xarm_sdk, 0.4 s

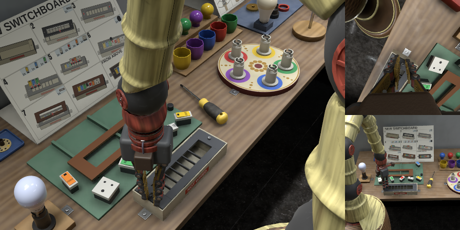R 414 -81 842, 0 0 -100, 80 60 0, 14. Camera 27 243 1533, 51 -52 -68, -72 -69 -1
arm.set_servo_cartesian([414.3, -80.5, 841.8, 179.9, 0.2, 127.2])
arm.set_gripper_position(92)

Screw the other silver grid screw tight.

arm.set_servo_cartesian([412.5, -82.1, 841.2, 179.8, 0.1, 146.3])
arm.set_gripper_position(47)
